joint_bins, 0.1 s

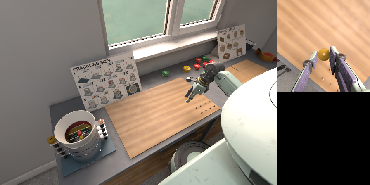R joints 105 90 -75 102 -76 91 -40, 569 -361 106, 23 17 -96, 64 -77 1, 29. Torso joints 602. Base. Camera 180 211 736, 64 -35 -69, -48 -88 0

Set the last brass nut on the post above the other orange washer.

125 129 131 137 132 129 130 42 128 128 128 128
